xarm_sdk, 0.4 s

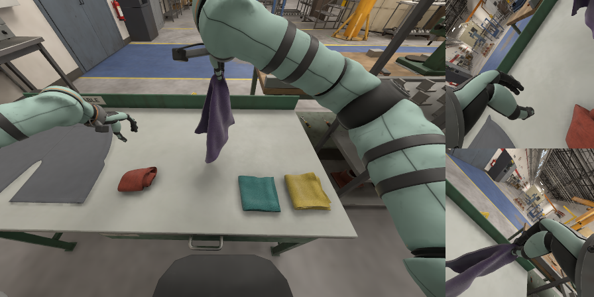R 563 14 575, 32 0 -95, 95 1 32, 0, tips 10 31 105, 18 38 104, 4 41 106. L 533 341 376, 0 0 -100, -97 26 0, 40, tips 12 -13 104, 18 -65 105, 4 -65 105. Base. Head 0 42. Camera 142 2 751, 65 0 -76, 0 -100 0
right.set_servo_cartesian([563.4, 13.6, 574.7, 161.6, 0.3, 90.2])
right.set_gripper_position(0)
right.move_thumb(10.3, 31.4, 105.0)
right.move_index(18.1, 37.8, 104.0)
right.move_middle(3.6, 41.4, 105.6)
left.set_servo_cartesian([533.2, 341.0, 376.2, -179.8, -0.1, -105.1])
left.set_gripper_position(418)
left.move_thumb(12.5, -13.1, 104.4)
left.move_index(17.8, -65.2, 105.4)
left.move_middle(3.5, -65.5, 105.1)
base.move(0.0, 0.0, 0.0)
head.move(0.1, 41.9)

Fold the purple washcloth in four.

right.set_servo_cartesian([562.8, 11.8, 595.3, 160.2, 0.1, 90.2])
right.move_thumb(18.8, 72.0, 79.8)
right.move_index(13.3, 13.9, 88.1)
right.move_middle(4.4, 26.4, 96.4)
left.set_servo_cartesian([533.3, 341.1, 376.2, -179.8, 0.0, -105.1])
left.set_gripper_position(421)
left.move_thumb(12.6, -13.4, 104.3)
left.move_index(18.1, -64.8, 105.1)
left.move_middle(3.5, -64.7, 105.1)
base.move(0.1, 0.0, 0.0)
head.move(-0.1, 41.9)
